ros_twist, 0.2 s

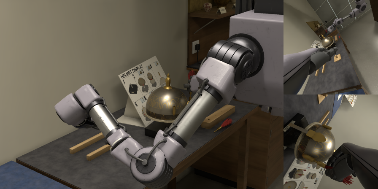R 548 -403 1024, 80 -54 -26, 56 83 0, 8, tips 15 33 124, 21 55 126, 5 57 125, -12 43 56, -28 40 51. L 459 311 1044, 6 -18 -98, -25 95 -19, 42, tips 69 -88 86, 30 -140 101, 5 -149 106, -20 -141 101, -44 -119 89. Base. Camera -460 1214 1674, 59 -73 -34, -78 -62 -3

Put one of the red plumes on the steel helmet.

right_twist: {linear: {x: 0.004, y: -0.003, z: -0.023}, angular: {x: 0.00, y: 0.00, z: 0.00}}
right_gripper: {position: 0.000}
right_thumb: {thumb_x: 0.000, thumb_y: 0.000, thumb_z: 0.000}
right_index: {index_x: 0.000, index_y: 0.000, index_z: 0.000}
right_middle: {middle_x: 0.000, middle_y: 0.000, middle_z: 0.000}
right_ring: {ring_x: 0.000, ring_y: 0.000, ring_z: 0.000}
right_little: {little_x: 0.000, little_y: 0.000, little_z: 0.000}
left_twist: {linear: {x: 0.000, y: 0.000, z: 0.000}, angular: {x: 0.00, y: 0.00, z: 0.00}}
left_gripper: {position: 0.041}
left_thumb: {thumb_x: 0.000, thumb_y: 0.000, thumb_z: 0.000}
left_index: {index_x: 0.000, index_y: 0.000, index_z: 0.000}
left_middle: {middle_x: 0.000, middle_y: 0.000, middle_z: 0.000}
left_ring: {ring_x: 0.000, ring_y: 0.000, ring_z: 0.000}
left_little: {little_x: 0.000, little_y: 0.000, little_z: 0.000}
cmd_vel: {linear: {x: 0.000, y: 0.000}, angular: {z: 0.00}}
